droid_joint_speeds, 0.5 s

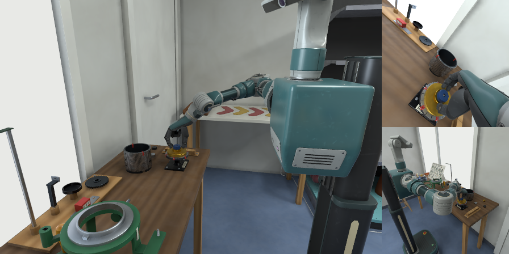R joints 110 88 -121 128 -126 51 -132, 454 -293 100, 4 0 -100, 100 9 4, 37, tips 15 21 124, 23 73 126, 7 73 125, -10 40 66, -21 39 59. Torso joints 646. Base. Camera 236 613 469, 16 -94 -29, -99 -17 0

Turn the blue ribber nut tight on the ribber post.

[0.00, 0.00, 0.00, 0.01, -0.02, 0.01, 0.03, 0.90, 0.000, 0.011, 0.000, 0.000, -0.009, -0.001, 0.000, -0.013, 0.000, 0.000, 0.000, 0.000, 0.000, 0.000, 0.000, 0.000, 0.000, 0.000, 0.000]
